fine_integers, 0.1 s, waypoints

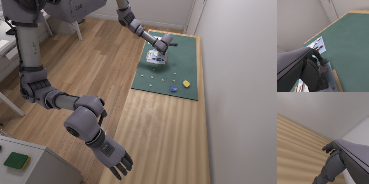R 487 -386 1040, 0 0 -100, 100 0 0, 96, tips 15 -12 123, 26 105 124, 5 106 125, -16 106 122, -40 102 103. L 259 539 837, 0 0 -100, 50 -86 0, 11, tips 15 -28 108, 23 -65 109, 5 -44 74, -11 -40 66, -27 -38 59. Base. Camera 627 -488 1654, -31 53 -79, 84 53 3
48655,-38604,103968,-22213,-22213,10,9600,1501,-1207,12306,2592,10543,12443,500,10634,12532,-1610,10619,12174,-3972,10202,10318,25908,53885,83675,30323,8210,14,1076,1510,-2849,10805,2252,-6483,10901,500,-4365,7431,-1127,-3965,6580,-2705,-3762,5941,0,0,0

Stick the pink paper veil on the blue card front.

48641,-38595,103956,-22215,-22211,12,9600,1499,-1201,12307,2592,10539,12445,500,10631,12533,-1610,10615,12175,-3972,10200,10320,25412,53196,84175,30320,8207,7,1061,1519,-2837,10882,2218,-6460,10989,500,-4367,7443,-1146,-3963,6591,-2659,-3757,5843,23,26,5
